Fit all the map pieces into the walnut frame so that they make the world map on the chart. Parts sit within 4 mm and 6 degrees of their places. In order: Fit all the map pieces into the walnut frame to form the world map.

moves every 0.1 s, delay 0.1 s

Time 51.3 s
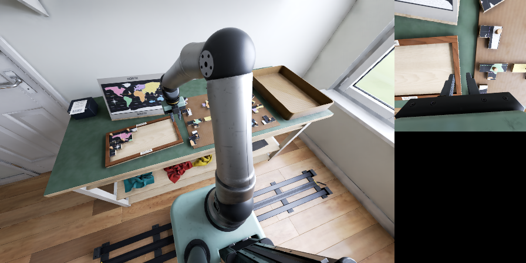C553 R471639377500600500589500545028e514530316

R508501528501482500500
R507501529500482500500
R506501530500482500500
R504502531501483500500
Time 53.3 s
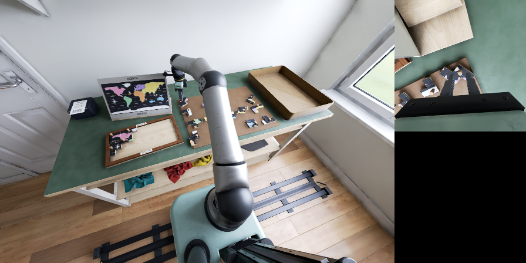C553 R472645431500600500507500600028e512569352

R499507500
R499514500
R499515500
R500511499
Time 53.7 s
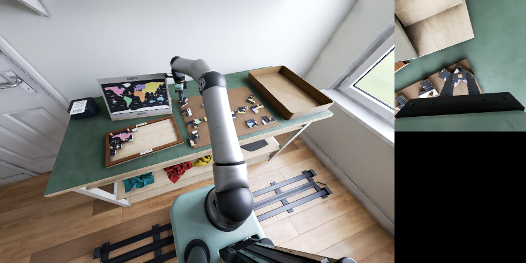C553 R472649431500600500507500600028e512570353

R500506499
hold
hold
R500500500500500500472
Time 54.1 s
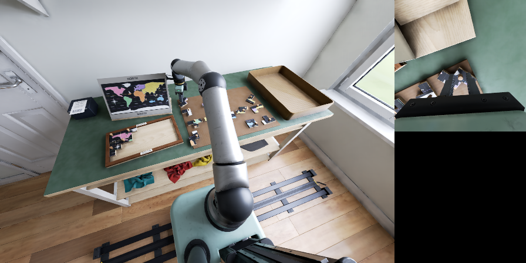C553 R472651431500600500507500600028e512570353

hold
hold
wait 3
R500487500
R500476498
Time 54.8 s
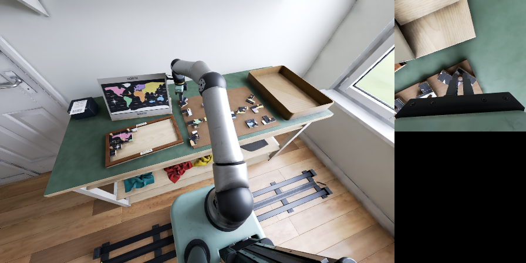C553 R472651431500600500507500600011e512570353

R501475486500502500500
R502480473500504500500
R501484460500505500500
R499489452500505500500
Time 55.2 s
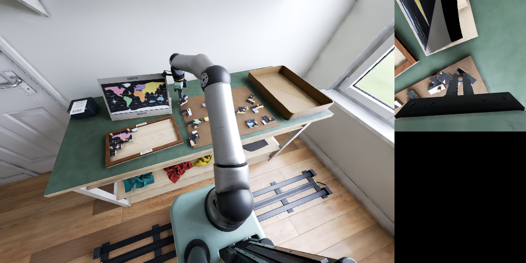C553 R472640423500600501512499599011e516555344

R497493451499505500500
R494495454499505500500
R490498457499505500500
R487498459499505500500
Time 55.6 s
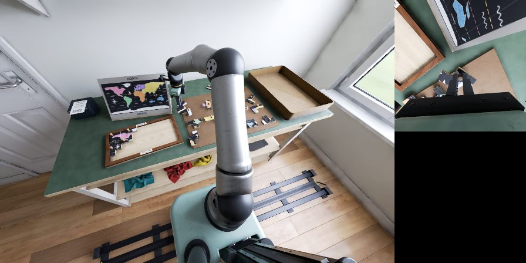C553 R470637402500600501519499598011e517541331

R484498463500505500500
R481499467500505500500e495489485
R477499470499505500500
R474500473499505500500
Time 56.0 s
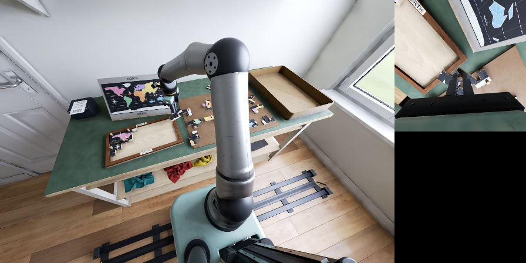C553 R463637385500600500527500596011e514535324

R470500476500505500500
R468501479500505500500
R464502482500505500500
R461502485500505500500
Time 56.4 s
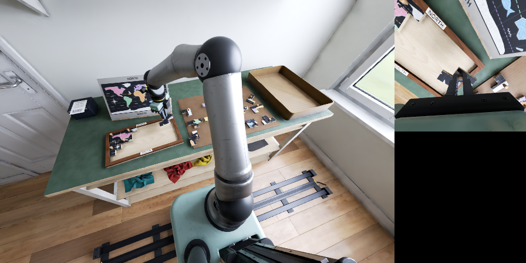C553 R449637375500600500535500594011e507535322

R457503488500505501500
R455503491500505501500
R452506494500505500500
R450509497500505500500
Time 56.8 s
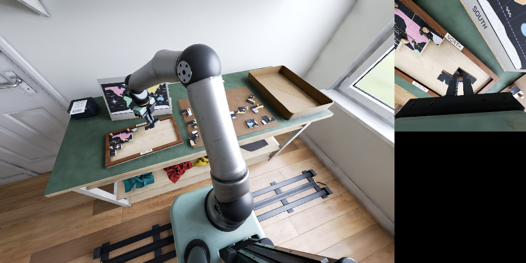C553 R432638370500600500541500591011e498539323

R460512499500504500500
R474513500500503501500
R487513501500502501500
R496512500
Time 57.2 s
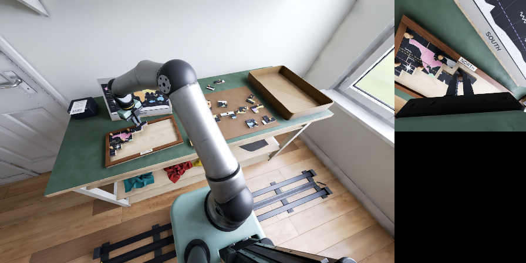C553 R414644370500600500547500588011e485550327

R500508500
R501504500
hold
hold
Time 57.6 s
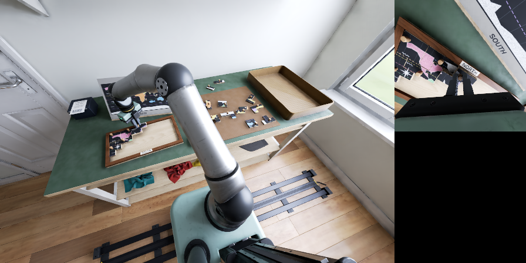C553 R414647370500600500548500588011e484550328

hold
R501502501
R502504501
R502506500
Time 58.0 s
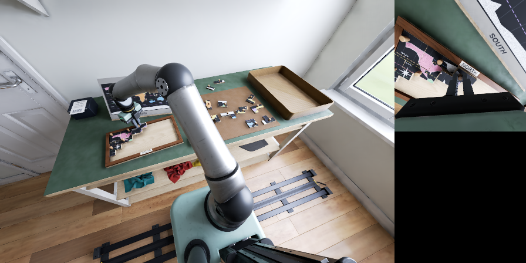C553 R414648370500600500548500588011e484551328

R500506500
R499505500
R498504500
hold
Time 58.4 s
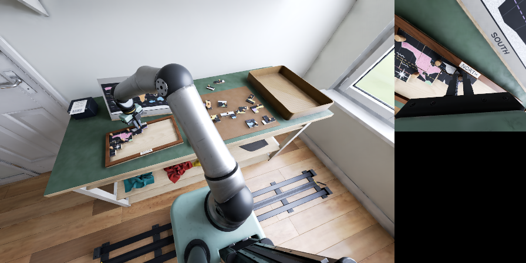C553 R414650370500600500548500588011e484552328

R499501500
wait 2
R500501500500500500510
R500501500500500500508
hold
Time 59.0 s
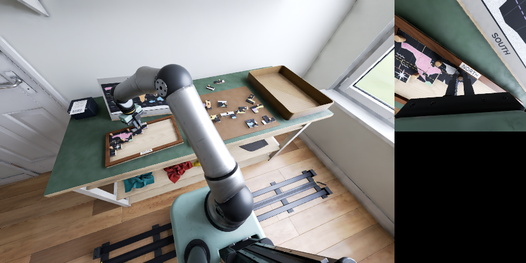C553 R414650370500600500548500588019e483552328

hold
R500494500
R500482500
R500476500500500500509
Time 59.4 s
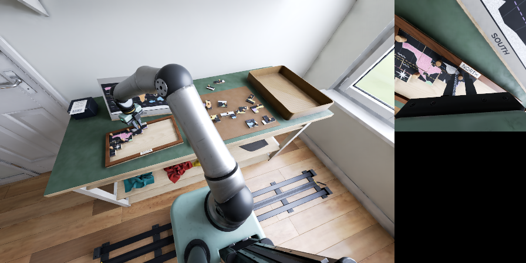C553 R414647370500600500548500588019e484550327

R500477500
R500485500
R500493500
hold
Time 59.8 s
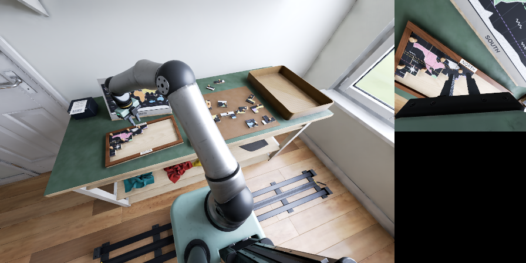C553 R414640370500600500548500588028e485548326

hold
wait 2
B500495500
B500484500
B500470500
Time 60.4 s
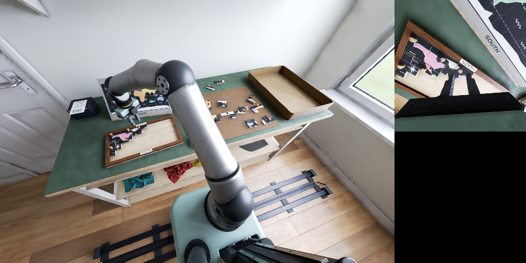C553 R414640370500600500548500588028e487548326

B500457500
B500448500
B500446500
B500450500
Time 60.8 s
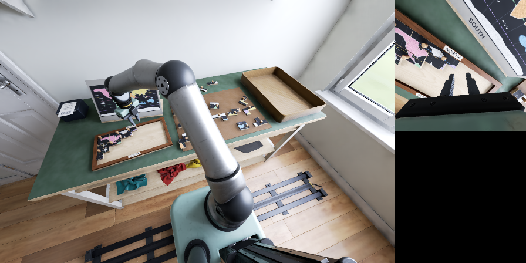C553 R414640370500600500548500588028e488548327

B500459500
B500472500
B500488500
hold
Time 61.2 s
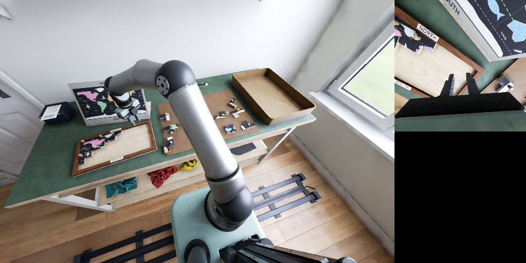C553 R413640370500600500548500588028e485548326

hold
hold
hold
hold
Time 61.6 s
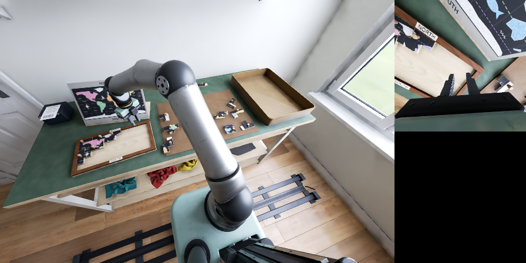C553 R414640370500600500548500588028e485548326

R512500503500503500500
R527500506500506500500
R540500509500507500500
R547501511500508500500
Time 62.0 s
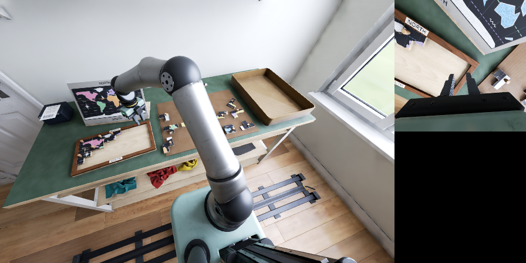C553 R422640372500600500553500585028e489546325

R551500512500508500500
R552498513500507500500
R552498512500507500500
R552498512500507500500
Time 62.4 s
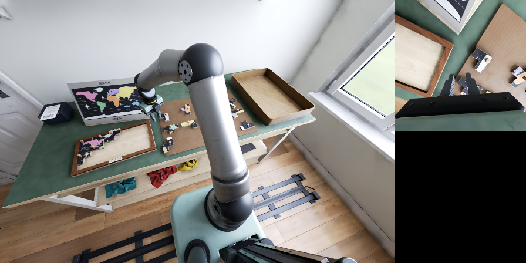C553 R447640378499600500563500577028e504537322

R552498512499507500500
R552499512499507499500
R552499513500507499500
R552499513500507500500
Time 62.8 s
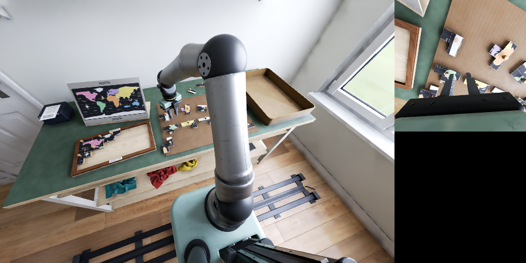C553 R471639383500600500571500570028e514533320

R552499512500507500500
R551500512500507500500
R552500512500507500500
R552500513500507499500
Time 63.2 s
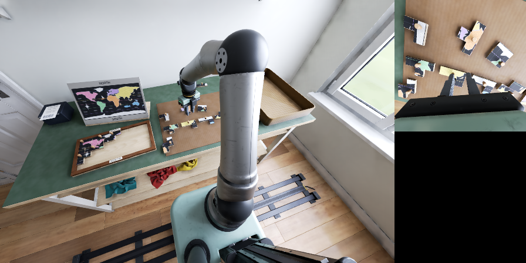C553 R494639389499600500579501562028e523531318

R552501512500508499500
R551502512500508500500
R552501512500507500500e521503504
R552501513500507500500
